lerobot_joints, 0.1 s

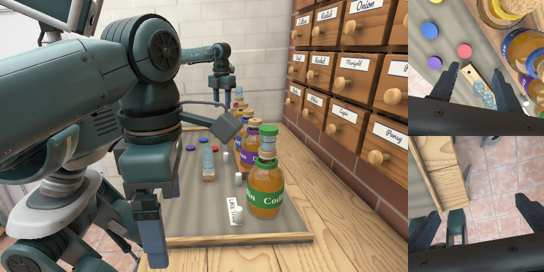R joints 118 80 -96 130 -72 104 -129, 310 -318 234, 0 0 -100, 0 -100 0, 110. L joints 119 64 -109 104 -77 94 -99, 436 331 217, 1 1 -100, 67 -74 0, 49. Torso joints 336. Base. Camera 371 -546 443, -2 93 -38, 100 0 -5
{"right_j1.pos": 118.1, "right_j2.pos": 80.5, "right_j3.pos": -95.5, "right_j4.pos": 129.6, "right_j5.pos": -71.9, "right_j6.pos": 104.0, "right_j7.pos": -128.9, "right_grip.pos": 100, "left_j1.pos": 118.6, "left_j2.pos": 63.8, "left_j3.pos": -108.7, "left_j4.pos": 103.8, "left_j5.pos": -77.1, "left_j6.pos": 94.2, "left_j7.pos": -99.3, "left_grip.pos": 45, "t1.pos": 336.4, "forward.pos": 0.0, "left.pos": 0.0, "turn_left.pos": 0.0}

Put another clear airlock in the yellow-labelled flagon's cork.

{"right_j1.pos": 118.1, "right_j2.pos": 80.5, "right_j3.pos": -95.5, "right_j4.pos": 129.5, "right_j5.pos": -71.9, "right_j6.pos": 104.0, "right_j7.pos": -128.9, "right_grip.pos": 100, "left_j1.pos": 116.9, "left_j2.pos": 63.1, "left_j3.pos": -110.1, "left_j4.pos": 111.8, "left_j5.pos": -77.5, "left_j6.pos": 89.4, "left_j7.pos": -88.2, "left_grip.pos": 45, "t1.pos": 336.4, "forward.pos": -0.1, "left.pos": 0.0, "turn_left.pos": 0.0}
